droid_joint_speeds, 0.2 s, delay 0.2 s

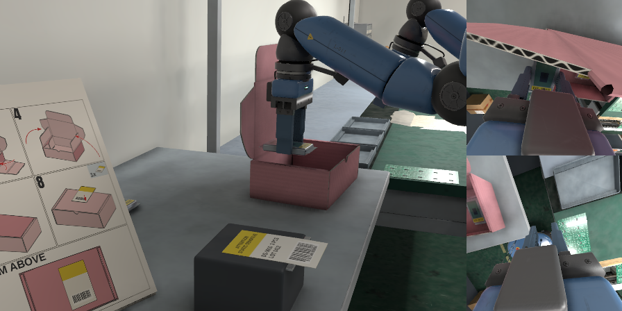R joints 14 -9 132 5 -104 -12, 415 -282 152, 34 0 -94, 0 -100 0, 29. L joints -14 15 99 0 -114 15, 504 108 115, 1 1 -100, 1 -100 -1, 51. Torso joints 739. Base. Camera 158 1086 358, 41 -87 -25, -90 -43 2

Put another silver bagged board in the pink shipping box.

[-0.01, 0.00, 0.00, -0.01, 0.00, 0.01, 0.69, -0.23, 0.03, -0.43, -0.01, 0.39, 0.16, 0.48, 0.000, 0.000, 0.000, 0.00]
